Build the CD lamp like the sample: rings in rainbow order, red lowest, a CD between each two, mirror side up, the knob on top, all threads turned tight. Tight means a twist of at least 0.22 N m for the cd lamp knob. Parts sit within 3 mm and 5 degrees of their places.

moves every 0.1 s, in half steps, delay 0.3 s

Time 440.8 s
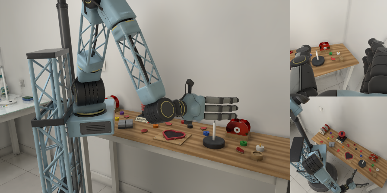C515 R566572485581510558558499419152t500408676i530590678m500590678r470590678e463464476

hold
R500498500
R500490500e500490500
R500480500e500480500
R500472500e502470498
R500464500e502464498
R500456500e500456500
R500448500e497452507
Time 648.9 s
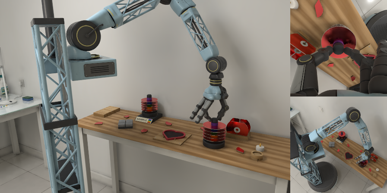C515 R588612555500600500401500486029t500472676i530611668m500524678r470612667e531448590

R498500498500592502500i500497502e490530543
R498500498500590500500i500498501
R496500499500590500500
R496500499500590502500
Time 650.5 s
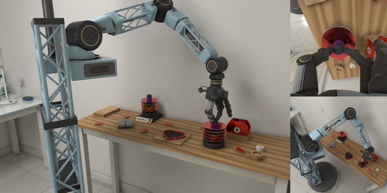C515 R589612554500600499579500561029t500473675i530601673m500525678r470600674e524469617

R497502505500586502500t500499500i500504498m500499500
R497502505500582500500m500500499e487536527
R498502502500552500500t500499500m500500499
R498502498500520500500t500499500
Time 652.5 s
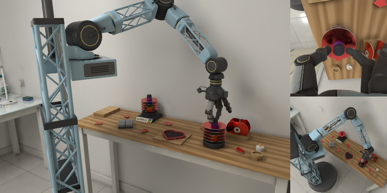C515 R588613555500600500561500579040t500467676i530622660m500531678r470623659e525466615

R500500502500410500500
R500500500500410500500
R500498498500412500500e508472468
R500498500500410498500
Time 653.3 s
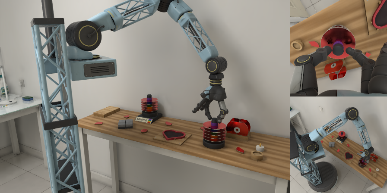C515 R588612555500600500441500580040t500467676i530622660m500531678r470625657e528456603

R500498500500406500500
R502500500500404500500
R500500502500402500500e510476449
R500498500500402500500
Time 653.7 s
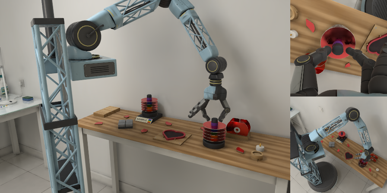C515 R588612555500600500403500525040t500467676i530622660m500531678r470625657e530451596

R500498498500400500500t500501500i500503497m500499500
R500500500500396500500t500504500m500496500
R500500500500390500500t500505500m500495500e510480437
R500498500500388500500m500495500
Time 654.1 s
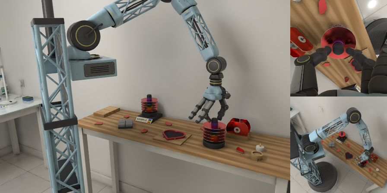C515 R588612555500600500410500456040t500467676i530622660m500531678r470625657e532446586

R500498498500394500500t500504500m500495500
R498500500500462500500t500499500m500495500
R498500502502548500500t500502500i500503497m500496499r500499501
R500500502502602500500t500506498i500501499m500492497r500496504
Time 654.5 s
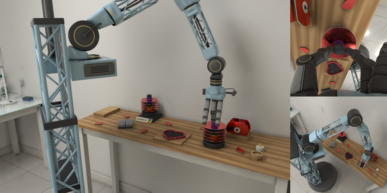C515 R588612555500600500469500405032t500471676i530621660m500527678r470625657e534442574

R500502502500614500500t500509497i500496503m500487495r500493506e493518556
R500502500500612500500i500493505r500492507
R500500500500608500500t500509498i500493505m500487496r500490507
R500500500500606500500i500496503r500493505
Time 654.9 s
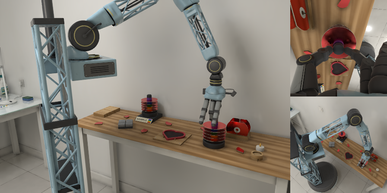C515 R588612555500600500439500421030t500472676i530619662m500525678r470623659e534443576

R500500500500602500500r500494504
R500500500500598500500i500501499r500492505
R498500498500594500500e490524545
R498500498500594502500
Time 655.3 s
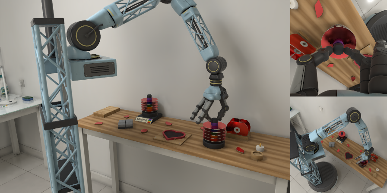C515 R588612555500600500401500487029t500472676i530607671m500524678r470611668e532447588

R498502498500592502500r500495502
R498502498500590500500
R496502499500590500500i500504497m500488496r500496502e488532545
R496502499500590500500r500494503
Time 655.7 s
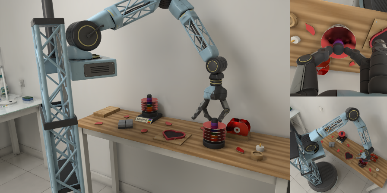C515 R588612555500600500415500553029t500472676i530604673m500524678r470604672e530452598

R496502501500590502500
R496502499500588502500
R496502499500586502500
R496502501500586500500
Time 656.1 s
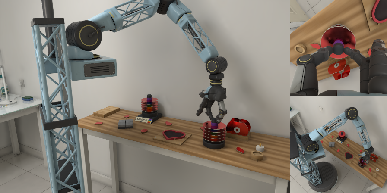C515 R588612555501600500465500594029t500472676i530602674m500524678r470597675e528459607

R496502501500586500500
R494502501500586502500
R494502501502586502500
R496502501502586500500
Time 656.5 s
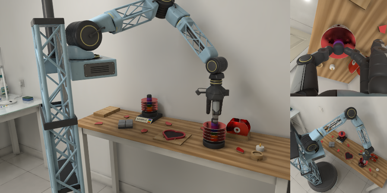C515 R589612555501600500528500596029t500472676i530602674m500524678r470595676e526464613

R496502501500588500500
R496502503500588502500
R496502503500586502500i500506497
R496502503502584500500t500504499i500503498m500494499e492524520
